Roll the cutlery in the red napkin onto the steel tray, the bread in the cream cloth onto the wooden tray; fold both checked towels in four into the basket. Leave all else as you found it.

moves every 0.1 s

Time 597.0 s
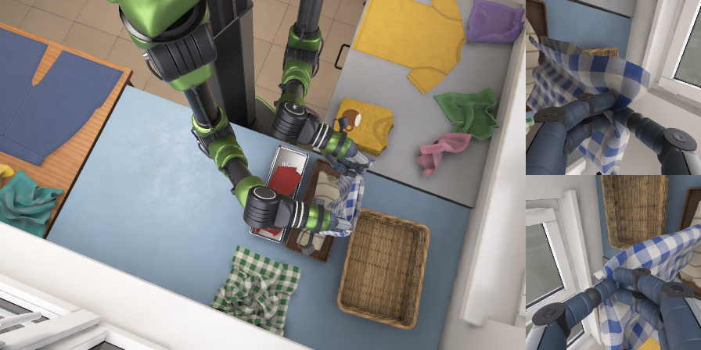C577 R554716267571570493432571521000t500494642i512508645m488508645e469738336 L566715303562570466568429479000t500507642i512493644m488492644e533734397

R522497479499500499500 L522497479
R524497477499500499500 L524498479500499499500
R524497477 L524497478
R525496476499500499500 L524498477
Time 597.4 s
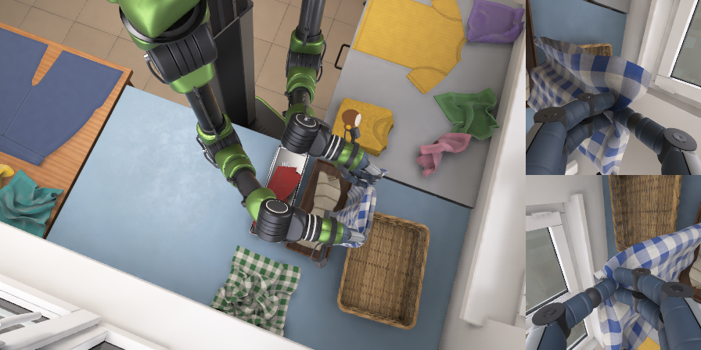C577 R562715259572569493433572521000t500494642i512508645m488508645e474737329 L574715295563569466567429479000t500507642i512493644m488492644e535732392

R525496477 L524497477499500499500
R525497477499499499500 L524497477499500498500
R524497477 L524497477
R524497477500500498500 L524497477
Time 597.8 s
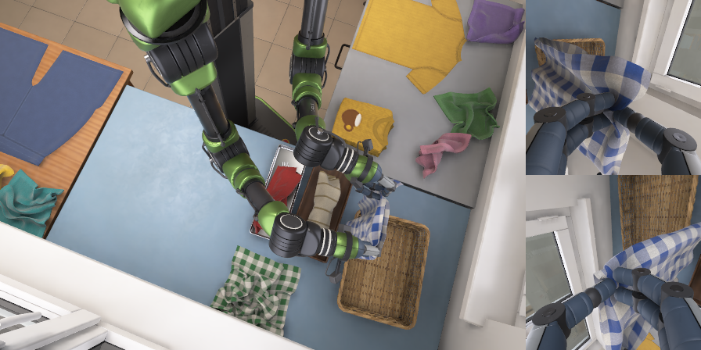C577 R569715252572569493434572520000t500494642i512508645m488508645e479734322 L580714288564569466566428480000t500507642i512493644m488492644e537729386

R524496477 L524497477499500499500
R525496476 L524498478
R525496477499500499500 L524497478499500499500
R525497477 L524497478
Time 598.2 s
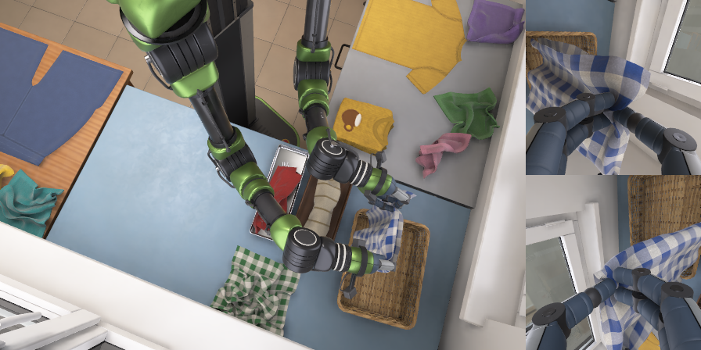C577 R578714243573568493435573520000t500494642i512508645m488508645e484730315 L589714279565568466566427480000t500507642i512493644m488492644e540726380

R524497477499500499500 L524497477499500499500
R524497477499500499500 L524497478499499499500
R525497478 L525498478
R526497479499500499500 L526498480500499498500
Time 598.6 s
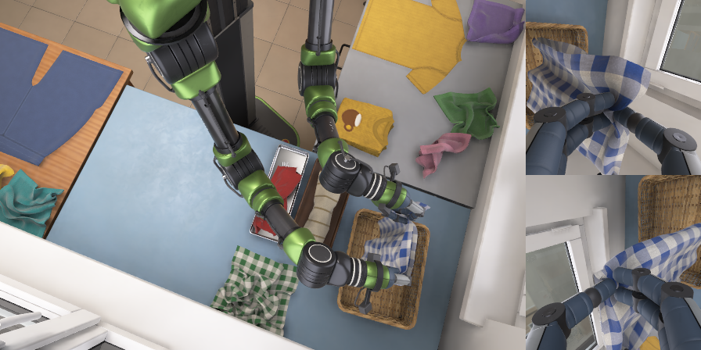C577 R586713235574567493435574519000t500494642i512508645m488508645e490726308 L596713272566567466565426481000t500507642i512493644m488492644e543722374

R527498481499500499500 L527499481
R527499483 L528500483
R528500485499501499500 L528500484499500499500
R529500486499501499500 L529501486
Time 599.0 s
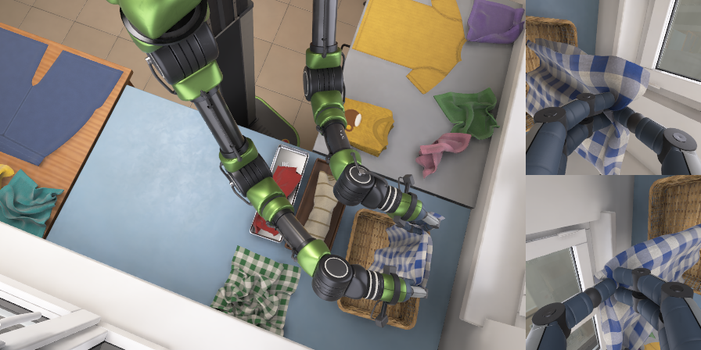C577 R594713229575566492436574519000t500494642i512508645m488508645e495721303 L605713265567566467564426481000t500507642i512493644m488492644e546718369

R530501487 L529501487500500499500
R530501487499501499500 L530501488500499499500
R530501488498501499500 L530501488500499498500
R530501488 L530502488
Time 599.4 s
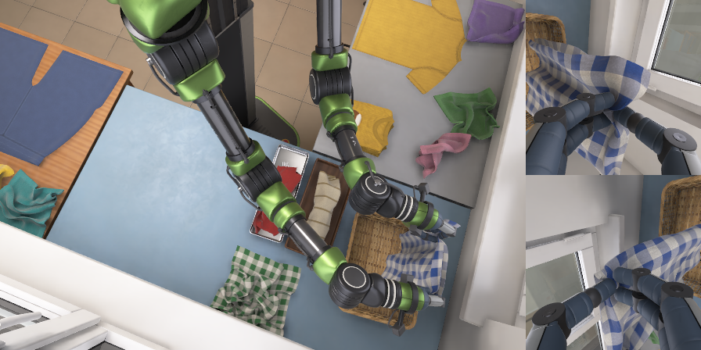C577 R604714224575565491437575519000t500494642i512508645m488508645e501715299 L614714260568565467563425482000t500507642i512493644m488492644e550714365

R529502488498501499500 L529502488
R528503488 L528503488500500499500
R526506490499501499500 L527506489
R524509491499501499500 L524509491500499499500
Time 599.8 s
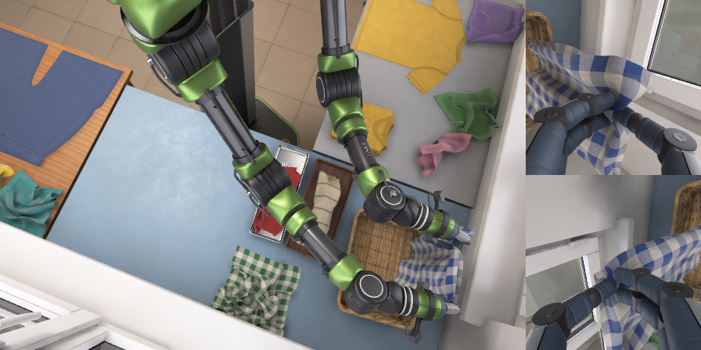C577 R612715220575565490437576518000t500494642i512508645m488508645e506709295 L622715257569565468562424482000t500507642i512493644m488492644e555709361

R520513493 L520514493
R516517494 L516517495
R511520497 L512520497500500499500
R508520499 L508520499
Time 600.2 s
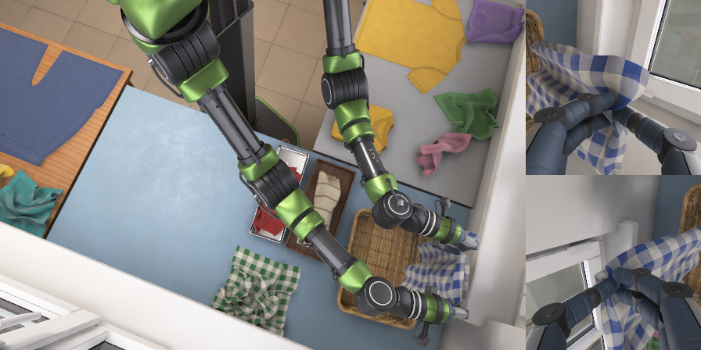C577 R619721217576564489438576518000t500494642i512508645m488508645e510704293 L629721253570564469562424482000t500507642i512493644m488492644e557706358

R505517500 L505517500
R503513501 L503514501
R501508502 L502509502
R500505502 L501506502
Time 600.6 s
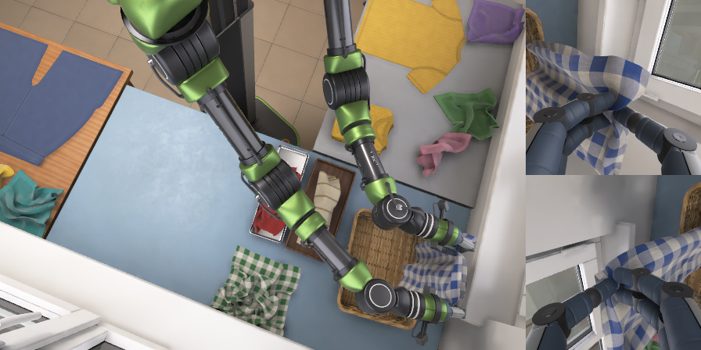C577 R620726217576564489438576518000t500494642i512508645m488508645e511703293 L631726253570564469562423482000t500507642i512493644m488492644e558705358

hold
hold
hold
hold
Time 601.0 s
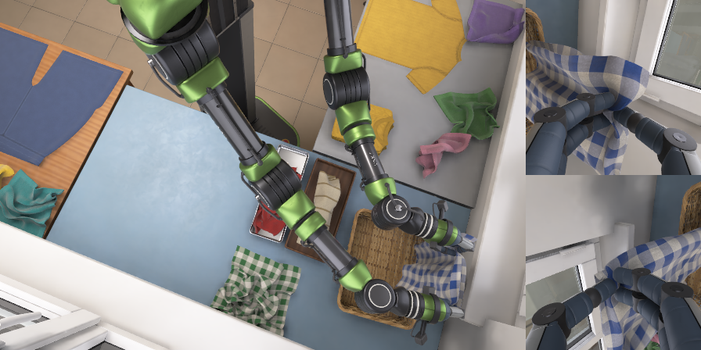C577 R620727217576564489438576518000t500494642i512508645m488508645e511703293 L631727253570564469561423482000t500507642i512493644m488492644e558705358

hold
hold
R499497504 L499498503
hold
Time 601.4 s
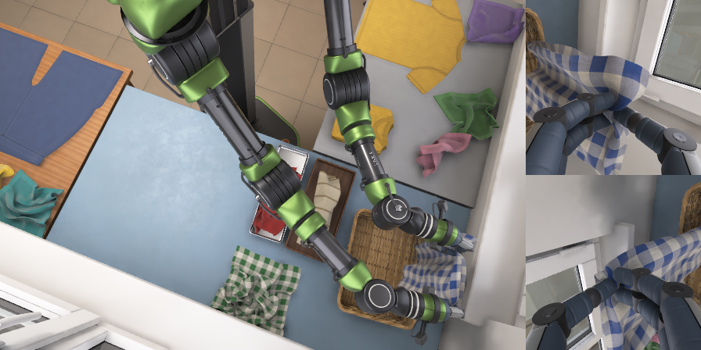C577 R620727217576564489438576518000t500494642i512508645m488508645e511703293 L631727253570564468562423482000t500507642i512493644m488492644e558705358

hold
L500498503
hold
hold
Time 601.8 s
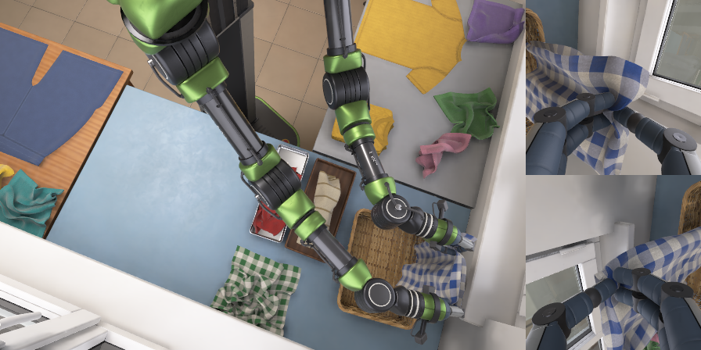C577 R620726217576564489438576518000t500494642i512508645m488508645e510703293 L631726253570564468562423482000t500507642i512493644m488492644e558705358

hold
hold
hold
hold
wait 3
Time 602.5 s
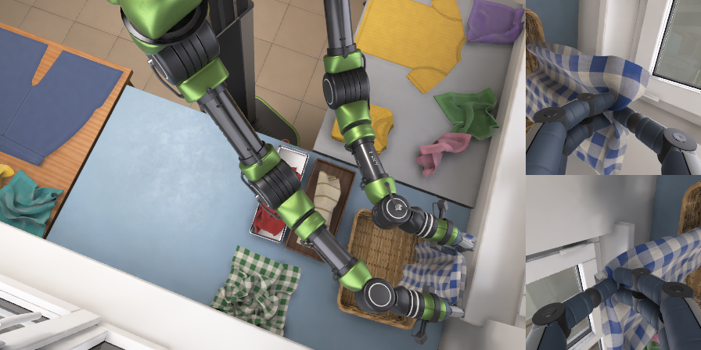C577 R620726217576564489438576518000t500494642i512508645m488508645e510703293 L631726253570564469562423482000t500507642i512493644m488492644e558705358

hold
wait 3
Re502501499 L500498502e501500498
Re502505499 Le501504498
R499498502e502510498 Le502509497
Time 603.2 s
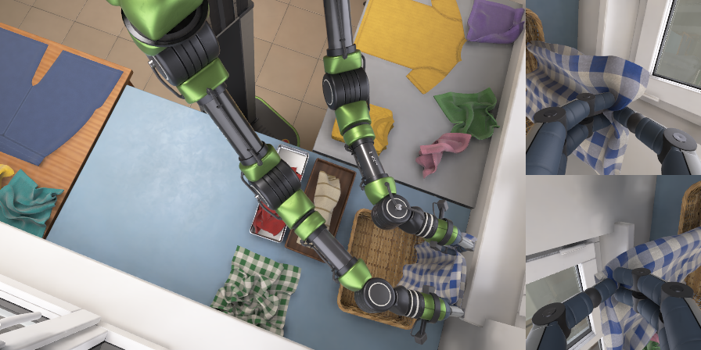C577 R620726217576564489438576518000t500494642i512508645m488508645e510704293 L631726253570564469561423482000t500507642i512493644m488492644e558706358

R500497502e502513498 Le502513497
Re502516498 Le502516497
Re502519498 Le501519496
Re503521497 Le502520496
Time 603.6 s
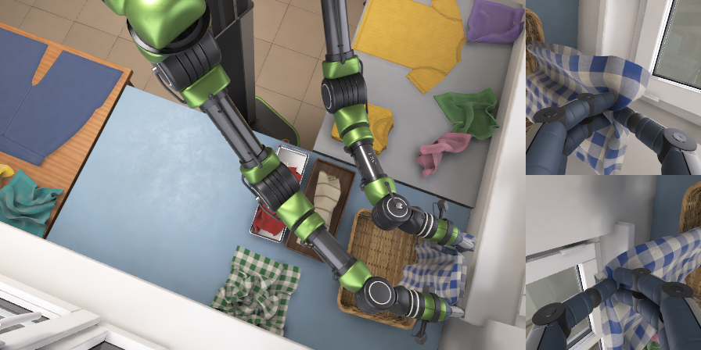C577 R620726217576564489438576518000t500494642i512508645m488508645e511710293 L631726253570564469562423482000t500507642i512493644m488492644e558711358

Re503522497 Le502521496
R499498502e503522497 Le502521495
Re503521496 Le502521495
Re503520496 Le502519495
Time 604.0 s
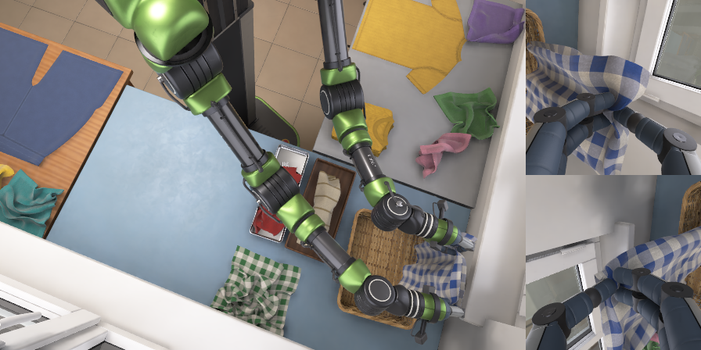C577 R620726217576564489438576518000t500494642i512508645m488508645e511717292 L631726253570564469562423482000t500507642i512493644m488492644e558719357

Re504517496 Le502517495
Re504515496 Le502514495
R500499502e503512497 Le502512496
Re502508497
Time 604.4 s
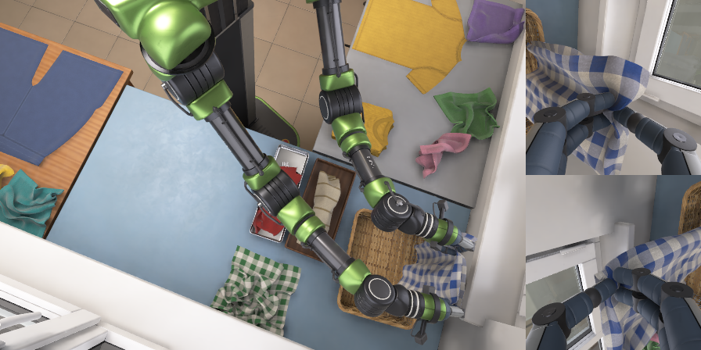C577 R620726217576564489438576518000t500494642i512508645m488508645e512723291 L631726253570564468562423482000t500507642i512493644m488492644e559725356

L500500502
hold
L499499502
hold
hold
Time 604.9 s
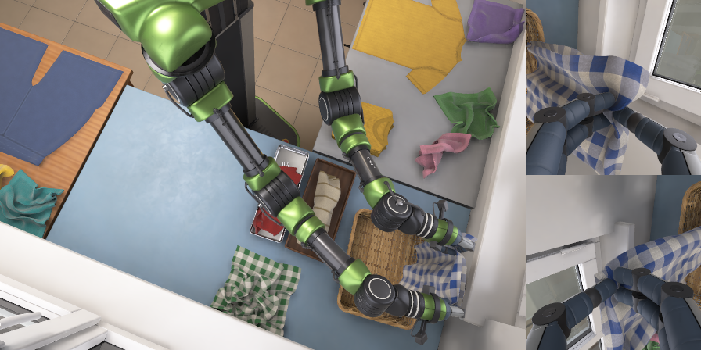C577 R620726217576564489438576518000t500494642i512508645m488508645e512724291 L631726253570564469561423482000t500507642i512493644m488492644e559726355

hold
hold
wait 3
R500500502 L500500502500499500500
R501501501500499500500 L500502502
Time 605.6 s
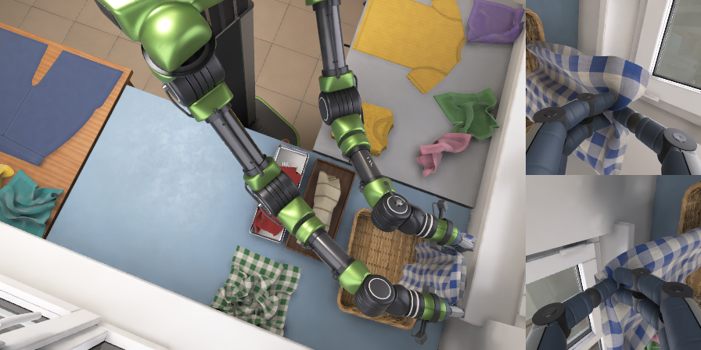C577 R620726217576564489438576518000t500494642i512508645m488508645e512724291 L631726253570564469562423482000t500507642i512493644m488492644e559726355

R503503500500497500500 L500504501500497500500
R505505498500495500500 L500506500500495500500
R508508497500494500500 L500508499500494500500
R509510496500493499500 L499510498500493500500
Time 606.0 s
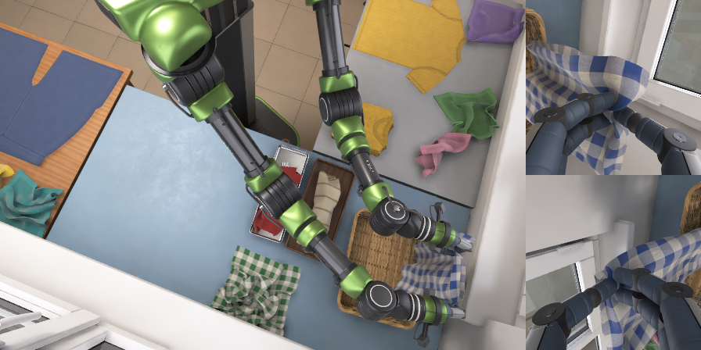C577 R622729216576564493437576515000t500494642i512508645m488508645e513721289 L631729253572564472562423485000t500507642i512493644m488492644e558724354

R508511497500493499500 L498511499500493500500
R505511498499494500500 L497511499499493500500
R501511500499495500500 L495513501
R497513501 L493513503499497500500
